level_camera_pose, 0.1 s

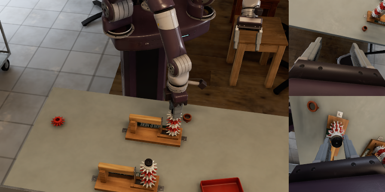R 119 984 907, 0 100 0, 25 0 -97, 35. L 424 903 1190, -10 73 -68, -99 0 14, 76. Base. Camera 2001, 0 71 71, 100 -1 0
R530746477500600500525500403035 L606726548490573432401500514076 B500500500

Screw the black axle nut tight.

R530746477500600501563501423035
